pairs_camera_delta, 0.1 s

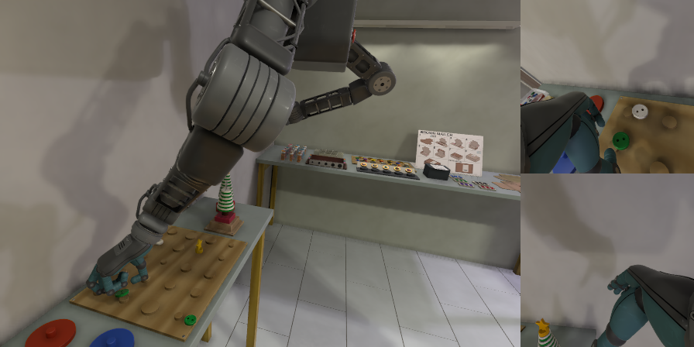R -44 -145 1164, -49 85 -17, -84 -42 34, 96, tips 15 -12 123, 21 106 124, 4 106 125, -13 107 122. L -309 258 610, -6 94 35, 82 -15 56, 24, tips 16 -20 107, 16 -74 107, 6 -43 74, -10 -40 66. Base. Camera 479, 7 -95 -30

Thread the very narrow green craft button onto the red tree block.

R: position x=+0 y=+0 z=+0 | L: position x=-8 y=+11 z=+16 rotation rx=-0.6 ry=-2.9 rz=-0.2 grip=-1 thumb thumb_x=+0 thumb_y=+1 thumb_z=+0 middle middle_x=+0 middle_y=+0 middle_z=-1 ring ring_x=+0 ring_y=+0 ring_z=+0 | base forward=+0 left=+0 turn_left=+0.0
